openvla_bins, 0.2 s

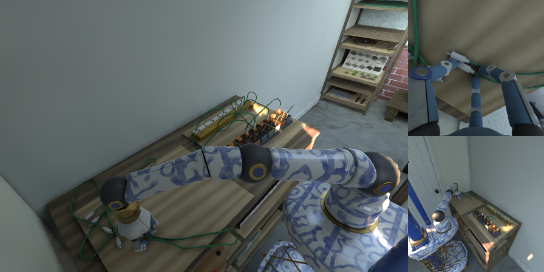R -186 316 681, 7 73 68, 91 24 -35, 36, tips 0 -47 146, 13 8 147, -14 8 147. Base. Camera 1537, -3 -78 -63

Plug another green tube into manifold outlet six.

128 128 128 128 128 128 63 128 128 128 128 128 128 128 128 128 128 128 128
